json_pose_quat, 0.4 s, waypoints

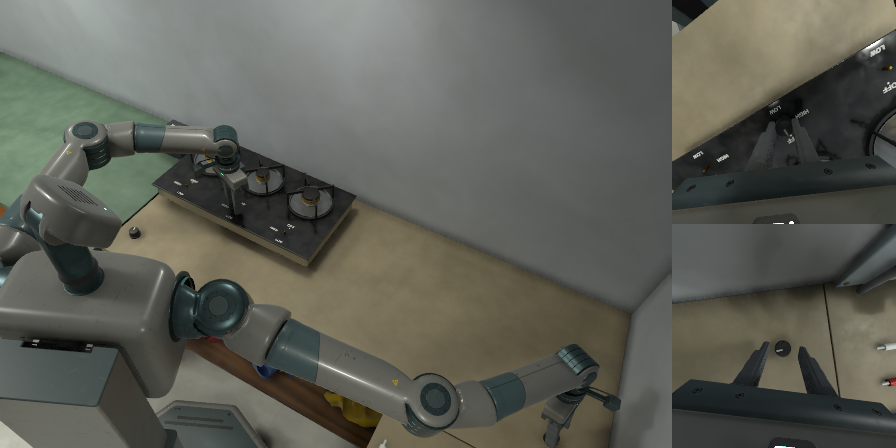R 19 -1010 912, -16 -18 -97, -75 66 0, 53. L 615 -119 964, 1 0 -100, 74 68 1, 29. Base. Camera -449 -463 2116, 66 2 -75, 7 -100 4
{"right": {"position": [0.019, -1.010, 0.912], "rotation": [0.113, 0.409, -0.904, 0.050], "gripper": 0.053}, "left": {"position": [0.615, -0.119, 0.964], "rotation": [0.003, 0.403, 0.915, 0.002], "gripper": 0.029}, "base": [0.000, 0.000, 0.000]}

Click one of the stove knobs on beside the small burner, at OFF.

{"right": {"position": [0.021, -1.010, 0.912], "rotation": [0.114, 0.409, -0.904, 0.049]}, "left": {"position": [0.616, -0.118, 0.962], "rotation": [0.000, 0.403, 0.915, 0.002], "gripper": 0.000}}
